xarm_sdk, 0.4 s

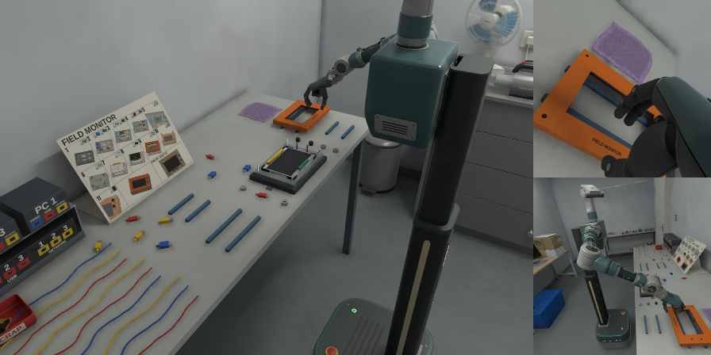R 523 -513 898, 4 0 -100, 100 -2 4, 44, tips 15 17 124, 23 77 125, 6 76 125, -10 40 66, -22 39 59. Base. Camera -196 1072 1715, 43 -70 -57, -86 -51 -2
arm.set_servo_cartesian([522.7, -513.2, 897.5, 177.9, -0.2, 88.9])
arm.set_gripper_position(393)
arm.move_thumb(14.7, 16.9, 124.3)
arm.move_index(23.3, 76.6, 124.9)
arm.move_middle(5.9, 76.1, 125.4)
arm.move_ring(-10.0, 40.3, 66.1)
arm.move_little(-21.7, 39.4, 59.3)
base.move(0.0, 0.0, 0.0)

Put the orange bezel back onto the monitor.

arm.set_servo_cartesian([531.1, -536.8, 860.7, 179.6, -0.1, 89.3])
arm.set_gripper_position(394)
arm.move_thumb(14.8, 16.5, 124.3)
arm.move_index(23.3, 76.7, 124.9)
arm.move_middle(5.8, 76.1, 125.3)
arm.move_ring(-10.0, 40.3, 65.9)
arm.move_little(-21.7, 39.6, 59.2)
base.move(0.1, 0.1, 0.0)
